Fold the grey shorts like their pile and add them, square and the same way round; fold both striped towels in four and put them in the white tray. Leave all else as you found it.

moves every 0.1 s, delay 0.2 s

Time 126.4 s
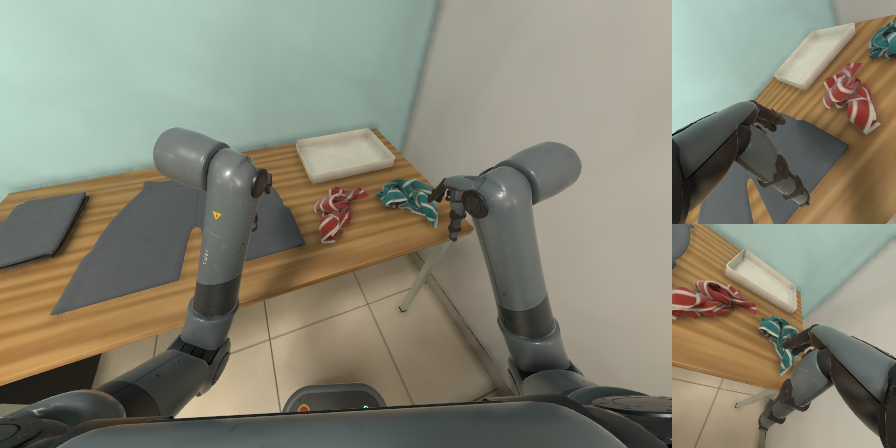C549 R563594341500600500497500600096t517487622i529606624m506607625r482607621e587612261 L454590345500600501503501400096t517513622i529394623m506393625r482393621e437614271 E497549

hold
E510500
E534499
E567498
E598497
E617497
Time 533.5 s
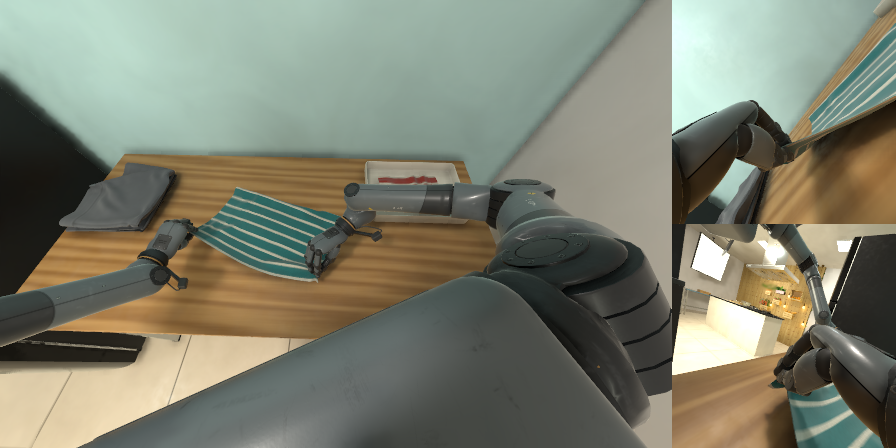C558 R487652309471577443421447468000t515544622i524549624m506550625r487547621e584583314 L386652341488578561474557422000t517461624i524447626m506447627r487452621e375556242 E478558

hold
hold
hold
hold
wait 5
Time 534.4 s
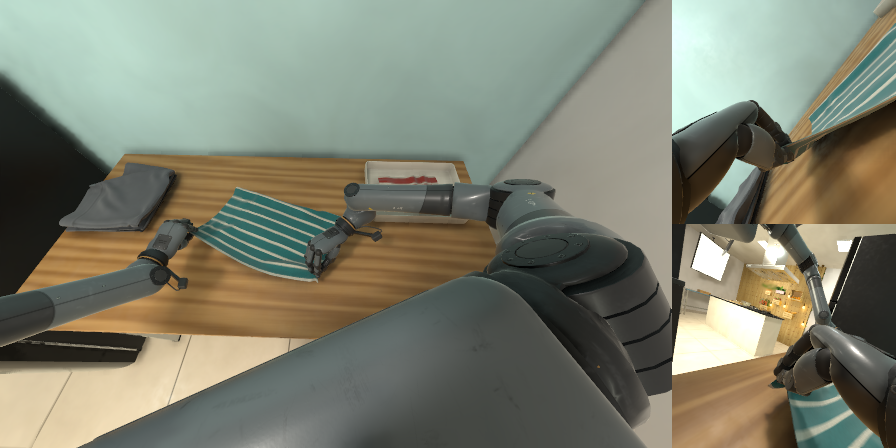C558 R487652309471577443421447468000t515544622i524549624m506550625r487547621e584583314 L386652341488578561474557422000t517461624i524447626m506447627r487452621e375556242 E478558

hold
hold
hold
hold
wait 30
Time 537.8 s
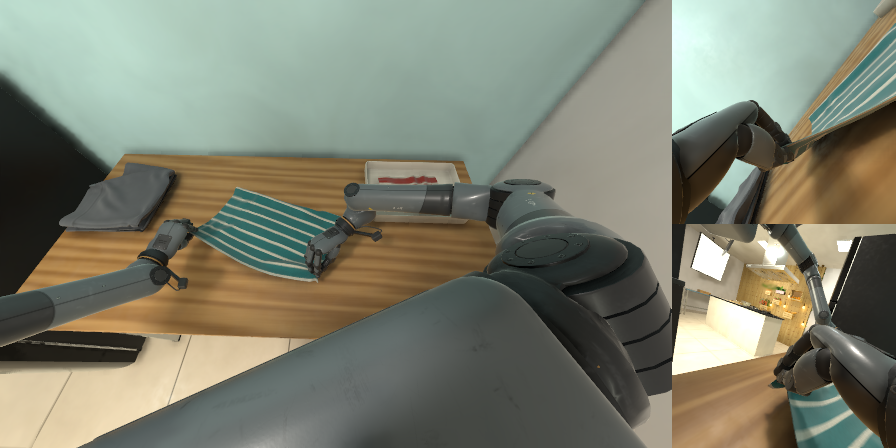C558 R487652309471577443421447468000t515544622i524549624m506550625r487547621e584583314 L386652341488578561474557422000t517461624i524447626m506447627r487452621e375556242 E478558

hold
hold
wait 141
R499500496 L499500496
R498501492 L498501492
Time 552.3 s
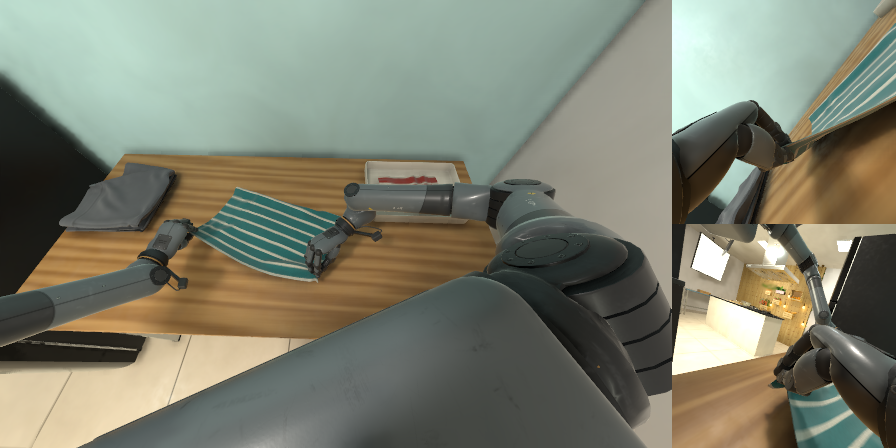C558 R487652309471577443421447468000t515544622i524549624m506550625r487547621e584583314 L386652341488578561474557422000t517461624i524447626m506447627r487452621e375556242 E478558

R497502488 L496502487
R495503484e501502500 L494503484
R494504482e500502500 L494505482499500500500
R495504482e500503498 L494506483
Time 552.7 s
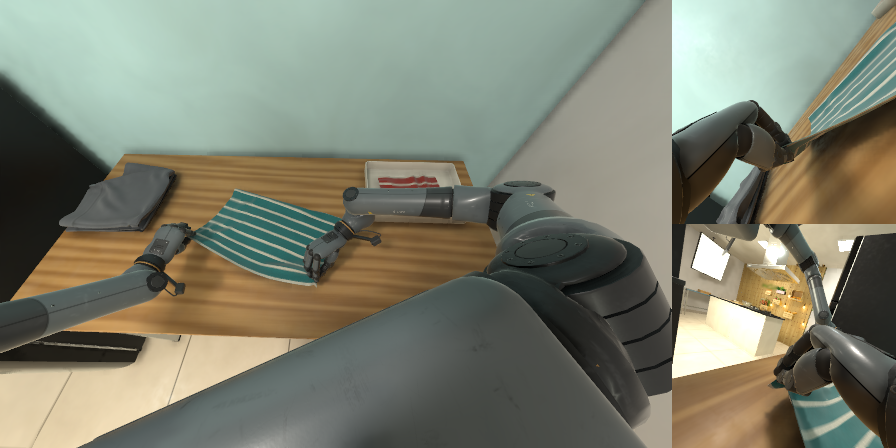C558 R486653305471577443421447468000t515544622i524549624m506550625r487547621e585584313 L385653337488578561474557422000t517461624i524447626m506447627r487452621e375556240 E478558

R495505483e500504497 L494506484
R495506483e499505497 L494507483499500501500
R496507483e499505497 L494508483
R496508483e499506497 L494509484498500501500
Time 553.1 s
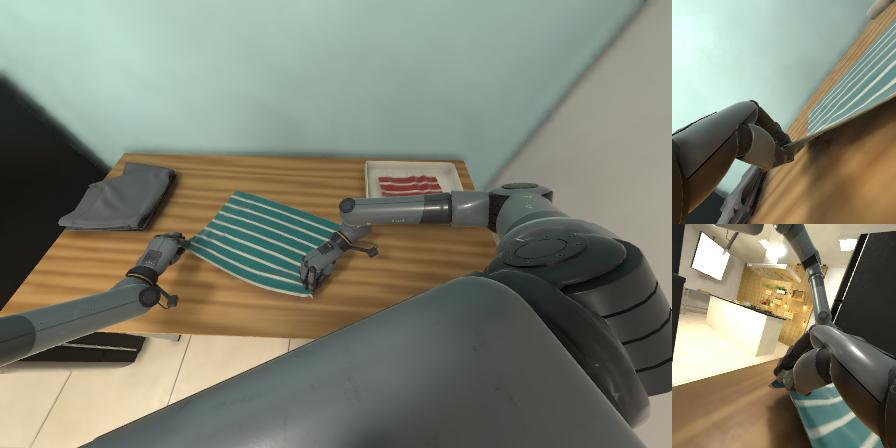C558 R483655298471577443421447468000t515544622i524549624m506550625r487547621e585584313 L382655330487579560474556421000t517461624i524447626m506447627r487452621e374555236 E478558

R496509484e498507497 L495510486
R496509486e497506497 L496510487499501500500
R497507489e497505497 L496510489499501500500
R499505492e499503498 L497507493499500500500
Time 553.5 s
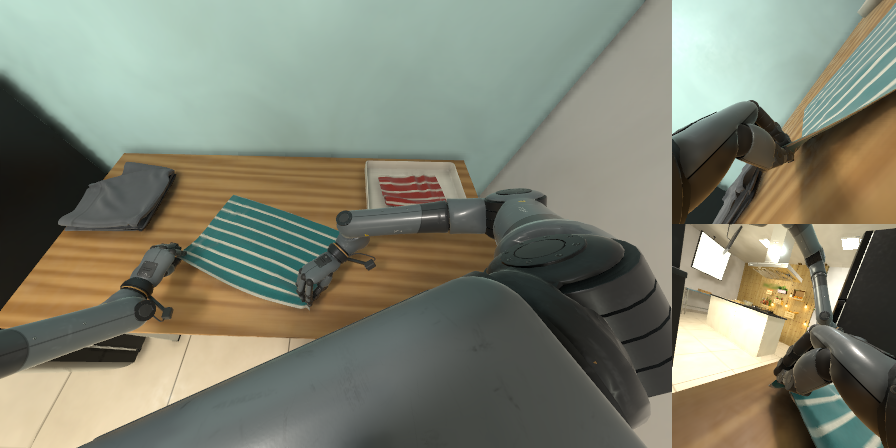C558 R481658290471577443421447468000t515544622i524549624m506550625r487547621e584587312 L380659323487580559474554420000t517461624i524447626m506447627r487452621e373555233 E478558

R500503496 L499503497
hold
hold
hold
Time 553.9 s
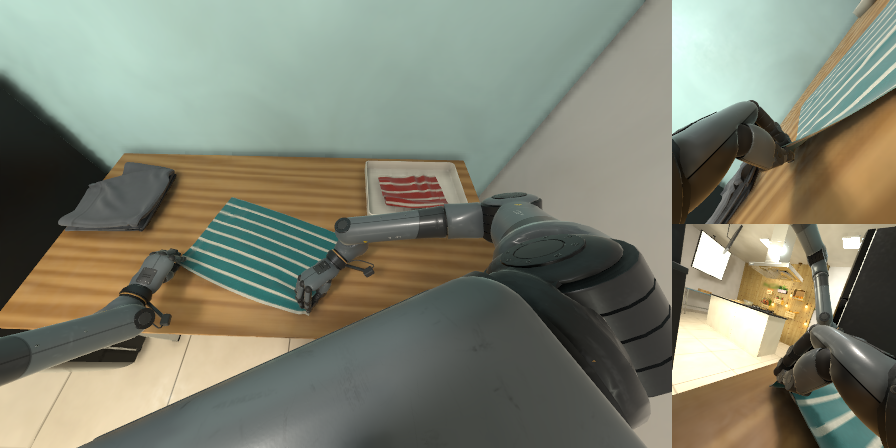C558 R481661288471577443421447468000t515544622i524549624m506550625r487547621e583589311 L379661320487581558473553420000t517461624i524447626m506447627r487452621e373557233 E478558

hold
hold
hold
hold
hold
hold
hold
hold
L500500500
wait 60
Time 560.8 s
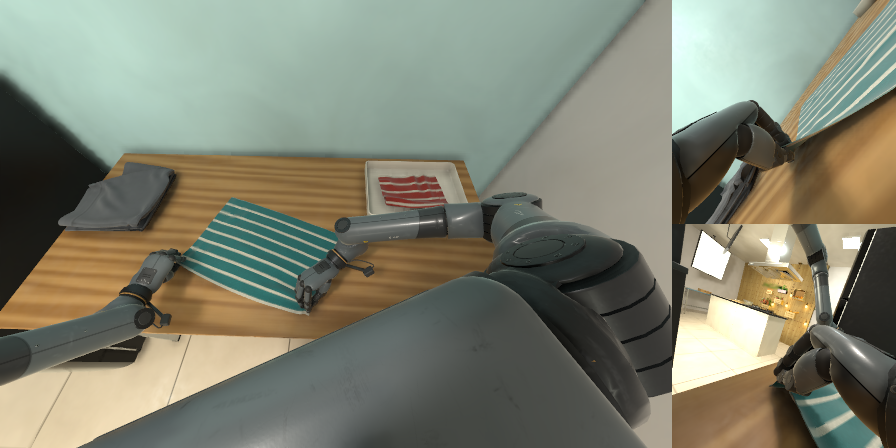C558 R481660288471577443421447468000t515544622i524549624m506550625r487547621e583589311 L379661320487580558473553420000t517461624i524447626m506447627r487452621e373557233 E478558

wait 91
Rt506530483i498481490m500488493r500502500 L499499500t505462479i498524488m500516491r500498500
R501499499t503510495i500498498m500502498r499508500 L499499499t502482491i499507496m500501496r499488501
R502498499t502485501i501516501m500517500r498527502 L499498499t500510499i501486500m500485498r498480501
R502498499t501472502i502524500m500523500r498526500 L499498499t500523500i502479500m500482499r498477500
Rt501467502i502519500m500521499 L498498499t500528500i502479499m500478498r499485499
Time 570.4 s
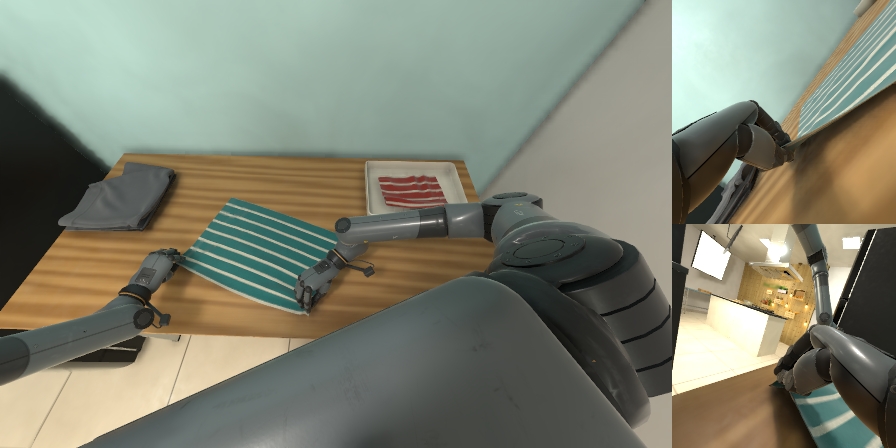C558 R481660287471577443421447468000t516544621i524554624m506555625r487556622e584588311 L378661320487581558473553420000t517459622i524444625m506443626r487443622e373556232 E478558

R502499499t500481501i501515500m500515499r499509498 L498499499t500519501i501485499m500487499r499491499
R504499497t500494500m500507499 L496499498t500507500r499493499
R506499496 L494499496i500498500m500499500
R508499495i500502500r500501500 L492499494t500499500
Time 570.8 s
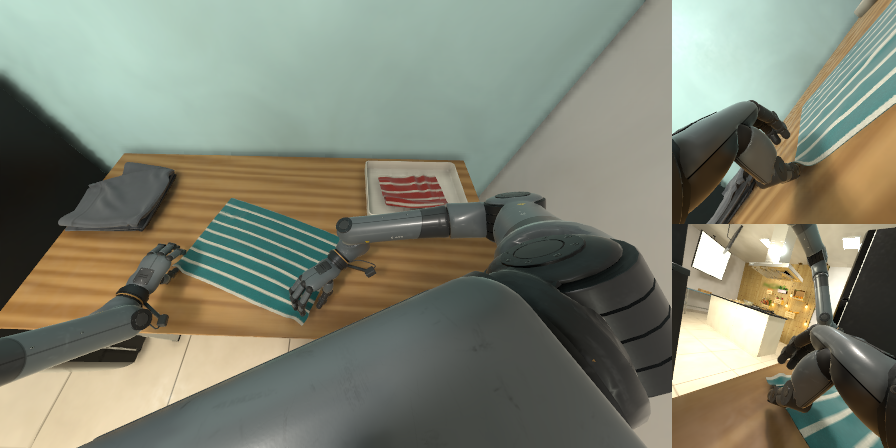C558 R482660287471577443421447468044t517515624i526575625m506577624r485576621e585588310 L377660320487580558473553420045t517485624i526423625m506423624r485426621e373556232 E478558

R509498494 L491498494r500499500
R509497494 L492497495e499496498
R508495495 L492496495e499495498
R508491495 L492491496e499491495
